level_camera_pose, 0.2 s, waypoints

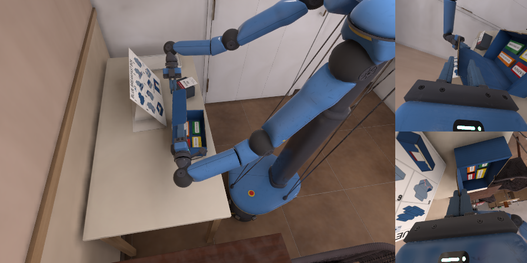R -109 817 867, 7 71 -70, 100 -3 6, 6. L -49 756 565, -6 0 100, 19 98 1, 34. Base. Camera 1002, 2 80 59, 100 -3 0
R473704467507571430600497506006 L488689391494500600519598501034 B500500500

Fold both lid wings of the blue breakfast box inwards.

R473704467507571430600497506000 L487686385495500600545589502040
